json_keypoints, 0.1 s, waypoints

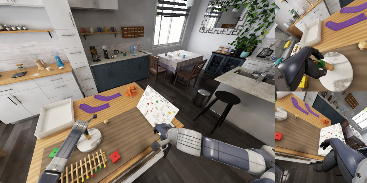R 363 -122 1192, 0 0 -100, 97 26 0, 70, tips 15 5 125, 24 90 126, 6 89 125, -10 40 66, -22 39 60. L 499 413 1015, 1 -1 -100, -58 -82 0, 37, tips 15 -21 125, 24 -73 126, 6 -73 126, -10 -40 66, -21 -39 59. Base. Head 0 37. Camera 119 0 1706, 80 0 -61, 0 -100 0
{"right": {"points": [363.6, -121.6, 1311.6, 320.3, -133.4, 1191.6, 406.7, -110.1, 1191.5], "thumb": [15.2, 4.6, 124.8], "index": [23.5, 89.6, 125.5], "middle": [5.9, 88.8, 125.3], "ring": [-9.9, 40.2, 66.3], "little": [-21.7, 39.2, 59.8]}, "left": {"points": [498.0, 414.1, 1134.7, 482.6, 389.3, 1014.8, 515.8, 436.3, 1014.6], "thumb": [15.2, -20.7, 124.5], "index": [23.7, -72.9, 125.9], "middle": [6.4, -73.5, 125.8], "ring": [-9.8, -40.4, 65.9], "little": [-21.1, -39.5, 59.1]}, "base": [0.0, 0.0, 0.000], "head": [0.001, 0.650]}

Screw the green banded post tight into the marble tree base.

{"right": {"points": [363.5, -121.5, 1311.4, 320.7, -132.7, 1191.3, 407.4, -110.3, 1191.6], "thumb": [15.2, 5.2, 124.8], "index": [23.5, 90.1, 124.9], "middle": [5.8, 88.3, 125.4], "ring": [-10.0, 40.3, 65.8], "little": [-21.0, 39.2, 59.9]}, "left": {"points": [498.7, 413.1, 1133.4, 508.1, 385.5, 1013.4, 490.3, 440.8, 1013.4], "thumb": [15.1, -20.8, 124.5], "index": [23.6, -73.3, 125.5], "middle": [6.4, -73.6, 125.8], "little": [-21.3, -39.6, 58.6]}, "base": [0.0, -0.1, 0.000], "head": [0.014, 0.654]}
